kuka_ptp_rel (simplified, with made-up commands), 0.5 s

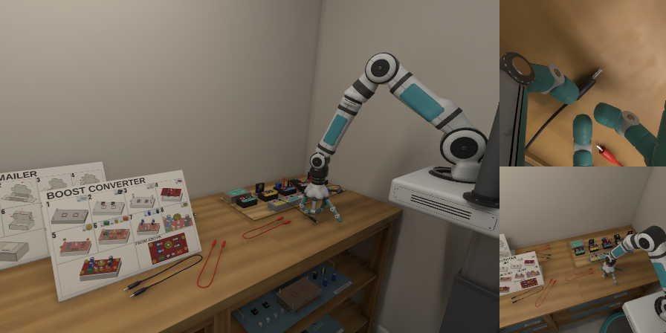R joints -18 44 115 -2 22 -66, 493 141 35, -1 -1 -100, 8 100 -1, 21, tips 0 -19 132, 111 -36 131, 11 15 132, -11 15 132, -111 -36 131. Torso joints 814. Base. Camera -198 1065 570, 75 -59 -28, -61 -79 4

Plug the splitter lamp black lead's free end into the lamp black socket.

PTP_REL {A1 -0.38, A2 4.60, A3 -2.11, A4 -0.98, A5 -2.65, A6 -7.66}
GRIP(21.5)
SET_thumb({thumb_x 0.0, thumb_y 0.1, thumb_z 1.4})
SET_index({index_x 1.8, index_y -0.5, index_z -1.8})
SET_middle({middle_x 0.4, middle_y 1.1, middle_z 1.3})
SET_ring({ring_x -1.1, ring_y 1.1, ring_z 1.0})
SET_little({little_x -2.0, little_y -0.3, little_z -1.8})
